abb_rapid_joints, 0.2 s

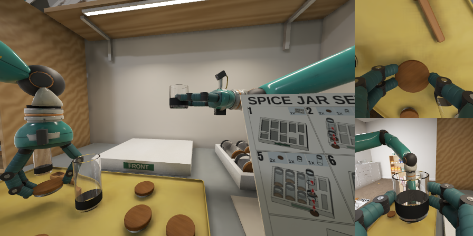R joints 103 77 -92 99 25 50 150, 517 -72 264, 0 100 1, 100 0 0, 44, tips 0 -34 145, 12 27 147, -12 27 146. L joints 126 72 -116 106 -78 60 -7, 498 249 60, -1 1 -100, 49 -87 -1, 43, tips 0 29 145, 12 -30 146, -12 -31 146. Torso joints 394. Base. Camera 188 -13 235, 99 -14 -8, -14 -99 0
T_ROB_R: MoveAbsJ [103.0,77.4,-92.4,99.3,24.8,50.4,149.5], vmax, fine, tool0;
T_ROB_R: g_MoveTo 44.3;
T_ROB_R: Set_thumb [0.0,-34.3,145.1];
T_ROB_R: Set_index [11.5,27.2,146.5];
T_ROB_R: Set_middle [-11.5,26.9,146.4];
T_ROB_L: MoveAbsJ [126.0,71.8,-115.9,106.3,-78.3,60.4,-7.4], vmax, fine, tool0;
T_ROB_L: g_MoveTo 42.8;
T_ROB_L: Set_thumb [0.0,29.3,144.7];
T_ROB_L: Set_index [11.5,-30.4,146.5];
T_ROB_L: Set_middle [-11.5,-30.8,146.3];
Set_torso [393.7];
Set_base [0.0,0.0,0.0];

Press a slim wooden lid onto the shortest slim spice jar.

T_ROB_R: MoveAbsJ [102.9,77.3,-92.5,99.3,24.8,50.5,149.4], vmax, fine, tool0;
T_ROB_R: g_MoveTo 29.8;
T_ROB_R: Set_thumb [0.0,5.1,128.4];
T_ROB_R: Set_index [11.5,-5.9,133.5];
T_ROB_R: Set_middle [-11.5,-6.1,132.9];
T_ROB_L: MoveAbsJ [132.8,71.9,-114.5,107.2,-73.1,66.2,-6.9], vmax, fine, tool0;
T_ROB_L: g_MoveTo 28.2;
T_ROB_L: Set_thumb [0.0,-8.4,126.4];
T_ROB_L: Set_index [11.5,1.6,134.5];
T_ROB_L: Set_middle [-11.5,2.2,134.3];
Set_base [0.0,-0.1,0.0];
